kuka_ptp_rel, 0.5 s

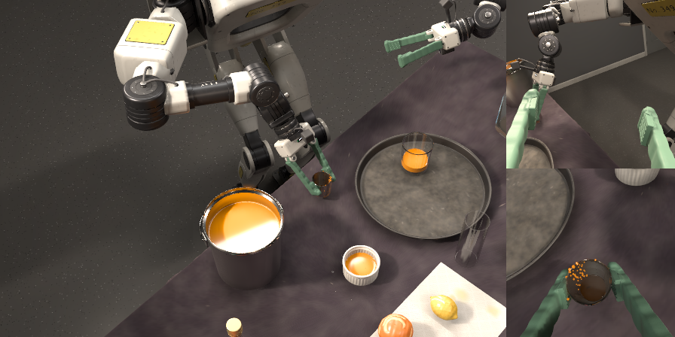R joints 134 34 -97 121 -65 -31 -30, 646 -124 45, 60 25 -76, 38 -93 0, 42. L joints 84 67 -34 118 -48 54 -142, 455 200 204, -20 -96 -19, -86 26 -43, 124. Torso joints 308. Camera 1684 -681 1585, -59 21 -78, 42 91 -7

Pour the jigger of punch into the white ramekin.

R: PTP_REL {A1 -0.86, A2 0.09, A3 -0.27, A4 -0.13, A5 0.60, A6 -0.87, A7 -0.41}
R: GRIP(71.6)
L: PTP_REL {A1 0.05, A2 -0.06, A3 -0.03, A4 -0.01, A5 -0.04, A6 -0.05, A7 0.02}
